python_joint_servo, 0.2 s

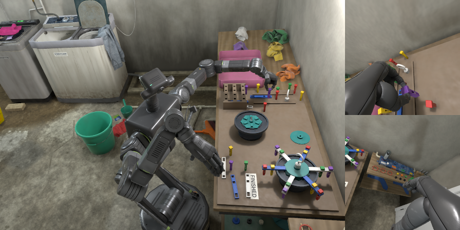R joints 124 47 -63 91 -94 113 -137, 431 -259 501, 0 0 -100, 100 0 0, 96, tips 15 -12 123, 21 106 124, 4 106 125, -13 107 122, -28 104 102. L joints 38 88 -26 82 63 -70 41, 425 678 191, 0 1 -100, -69 -72 -1, 6, tips 15 -31 124, 16 -60 126, 7 -45 62, -10 -43 56, -22 -42 51. Torso joints 283. Base. Camera 749 -856 1352, -44 61 -66, 86 50 -12
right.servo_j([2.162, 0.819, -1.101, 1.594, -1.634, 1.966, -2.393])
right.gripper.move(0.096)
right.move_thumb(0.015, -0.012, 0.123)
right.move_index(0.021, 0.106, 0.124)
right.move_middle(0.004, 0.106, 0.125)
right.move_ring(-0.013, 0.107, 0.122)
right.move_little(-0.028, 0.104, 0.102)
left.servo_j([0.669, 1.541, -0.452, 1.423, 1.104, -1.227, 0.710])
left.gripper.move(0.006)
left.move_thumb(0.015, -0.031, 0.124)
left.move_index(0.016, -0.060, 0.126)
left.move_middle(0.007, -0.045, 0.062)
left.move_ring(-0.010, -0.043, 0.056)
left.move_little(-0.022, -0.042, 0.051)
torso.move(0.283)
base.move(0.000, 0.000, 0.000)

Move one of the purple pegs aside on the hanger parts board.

right.servo_j([2.165, 0.819, -1.100, 1.591, -1.634, 1.968, -2.396])
left.servo_j([0.900, 1.277, -0.494, 1.322, 0.832, -1.392, 0.726])
left.gripper.move(0.000)
left.move_thumb(0.016, -0.042, 0.121)
left.move_index(0.018, -0.049, 0.122)
left.move_little(-0.021, -0.041, 0.052)
torso.move(0.282)
